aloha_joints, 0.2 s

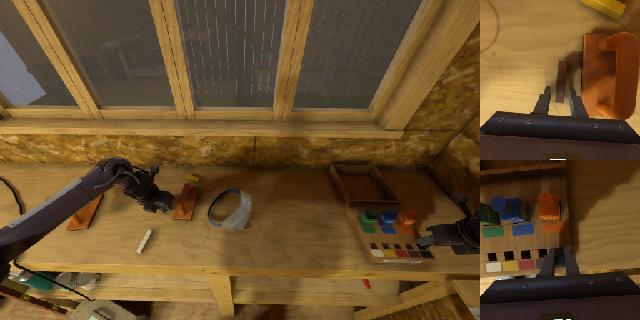R joints 74 99 -94 93 -56 2 86, 387 -578 1067, 26 0 -97, -2 -100 0, 16. L joints 47 52 -55 88 -71 -29 102, 543 289 1018, 26 -4 -96, -13 -99 0, 31. Torso joints 929. Base. Head 0 43. Camera 138 -2 1645, 73 0 -68, 0 -100 0
[0.813, 0.915, -0.953, 1.542, -1.240, -0.505, 1.788, 0.29, 1.300, 1.722, -1.635, 1.625, -0.977, 0.041, 1.501, 0.14, 0.929, 0.000, 0.000, 0.000, -0.001, 0.751]

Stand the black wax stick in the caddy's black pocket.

[0.816, 0.914, -0.953, 1.540, -1.244, -0.506, 1.790, 0.26, 1.299, 1.722, -1.634, 1.629, -0.977, 0.031, 1.503, 0.24, 0.929, 0.000, 0.000, 0.000, -0.001, 0.751]
